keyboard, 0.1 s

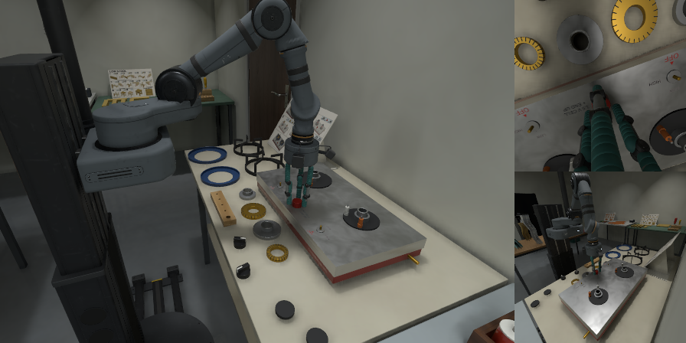R 133 487 774, 0 100 1, -69 0 72, 40. Base. Camera 588, 0 45 89, 100 -1 0

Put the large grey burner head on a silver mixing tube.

> a4 r13 s1 q1 z14
